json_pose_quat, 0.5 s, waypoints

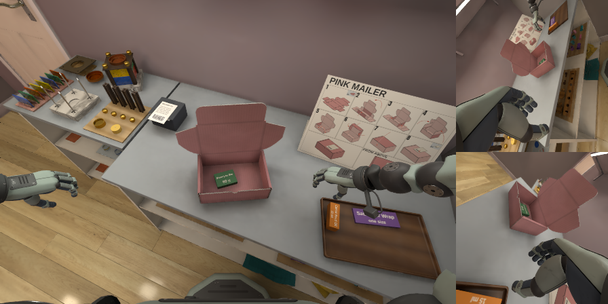R 410 -300 111, -1 0 -100, 65 76 -1, 51, tips 13 8 105, 17 72 105, 4 71 105, -10 72 102. L 336 403 224, 9 4 -100, -62 79 -2, 35, tips 13 -16 105, 18 -63 105, 4 -63 105, -11 -63 102. Base. Head 0 54. Camera 126 0 711, 58 0 -81, 0 -100 0
{"right": {"position": [0.410, -0.300, 0.111], "rotation": [0.003, -0.348, -0.938, 0.002], "gripper": 0.051, "thumb": [0.013, 0.008, 0.105], "index": [0.017, 0.072, 0.105], "middle": [0.004, 0.071, 0.105], "ring": [-0.010, 0.072, 0.102]}, "left": {"position": [0.336, 0.403, 0.224], "rotation": [0.048, -0.326, 0.944, 0.004], "gripper": 0.035, "thumb": [0.013, -0.016, 0.105], "index": [0.018, -0.063, 0.105], "middle": [0.004, -0.063, 0.105], "ring": [-0.011, -0.063, 0.102]}, "base": [0.000, 0.000, 0.000], "head": [0.000, 0.949]}

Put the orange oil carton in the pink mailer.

{"right": {"position": [0.352, -0.344, 0.108], "rotation": [0.004, -0.162, -0.987, 0.000], "middle": [0.004, 0.070, 0.105], "ring": [-0.011, 0.072, 0.102]}, "left": {"gripper": 0.034, "thumb": [0.013, -0.016, 0.104], "ring": [-0.010, -0.062, 0.102]}}
